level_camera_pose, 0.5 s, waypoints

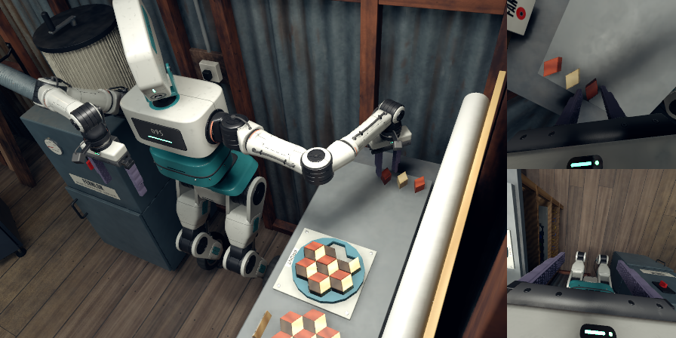R -535 898 864, 0 100 0, -88 0 47, 128. L 269 1152 1035, 0 100 0, -98 0 -20, 46. Base. Camera 2073, -12 71 69, 99 16 0
R366725466500600500412500547128 L567788509500600500402500480046 B500500500

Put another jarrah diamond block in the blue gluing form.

L567790509500600500402500479021
